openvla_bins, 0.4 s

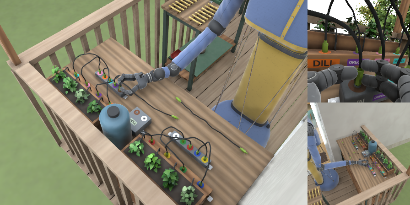R -210 -92 1674, -93 32 -18, -37 -81 46, 5, tips 0 -13 157, 15 13 160, -15 16 161. Base. Camera 2195, 0 -58 -81

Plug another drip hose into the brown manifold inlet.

128 134 137 129 128 128 0 128 128 128 128 128 128 128 128 128 128 128 128
